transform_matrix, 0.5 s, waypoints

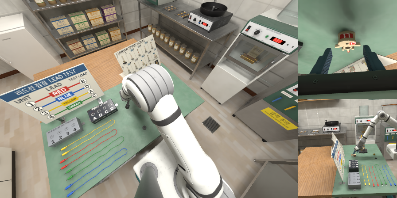R 149 626 66, 41 37 -83, -68 74 0, 61. Base. Head 52 60. Camera -35 203 754, 31 40 -86, 79 -61 0
matrix: -0.614 -0.675 0.408 0.149 -0.562 0.738 0.373 0.626 -0.553 0.000 -0.833 0.066; gripper: 0.061
base: 0.000 0.000 0.000
head: 0.909 1.040

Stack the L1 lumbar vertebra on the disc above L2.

matrix: -0.635 -0.673 0.378 0.165 -0.575 0.740 0.350 0.640 -0.516 0.005 -0.857 0.021
head: 0.907 1.040
